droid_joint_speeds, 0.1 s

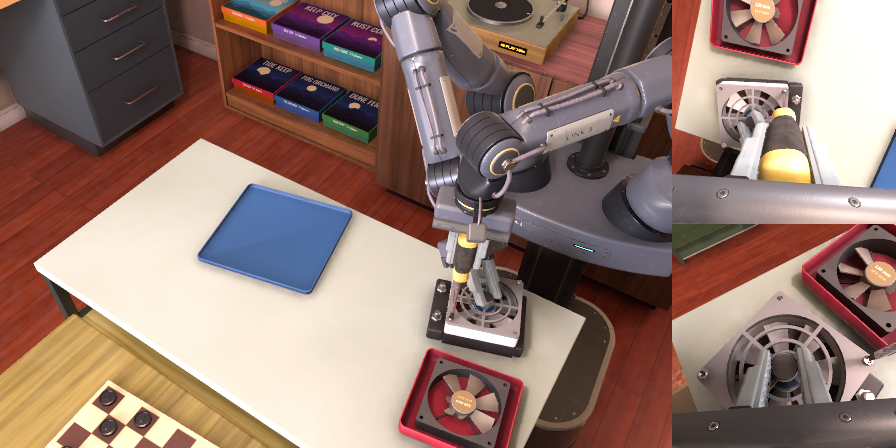R joints 18 33 28 124 -4 7 -56, 439 -58 83, 32 56 -77, 87 -49 0, 24. L joints -44 54 -12 54 -7 85 51, 507 -97 229, 0 0 -100, 24 -97 0, 31. Torso joints 500. Base. Camera 1164 60 963, -60 -36 -72, -51 86 0

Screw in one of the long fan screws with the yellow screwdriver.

[0.00, 0.00, 0.00, 0.00, 0.00, 0.00, 0.00, 0.91, -0.16, 0.05, -0.39, -0.02, 0.31, 0.00, 1.83, 0.85, 0.000, 0.000, 0.000, 0.00]
